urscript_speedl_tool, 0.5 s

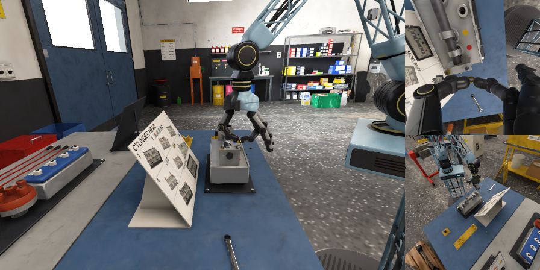R 123 265 678, 0 100 -1, 94 -1 -34, 6, tips 0 -17 158, 30 100 173, 0 12 160, -30 100 173. Base. Camera 465, -1 33 94, 100 3 0

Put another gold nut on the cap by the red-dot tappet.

speedl(in_tool([0.020, -0.017, 0.015, 0.00, 0.02, -0.08]), a=5)
rq_move(255)
set_thumb([0.000, 0.000, 0.000])
set_index([0.000, 0.000, 0.000])
set_middle([0.000, 0.000, 0.000])
set_ring([0.000, 0.000, 0.000])
set_base([0.000, 0.000, 0.000])
